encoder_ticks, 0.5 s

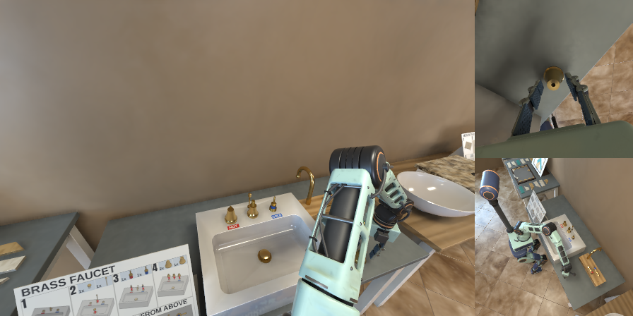R joints 45 57 -32 84 36 49 -49, 271 -516 61, 1 1 -100, -64 -77 -1, 56. Torso joints 323. Base. Camera 7 110 763, 83 -24 -51, -28 -96 0
2557,2695,1687,3009,2461,2610,1487,56,323,0,0,2048

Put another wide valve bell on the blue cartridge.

2558,2695,1688,3009,2461,2610,1487,7,323,0,0,2048
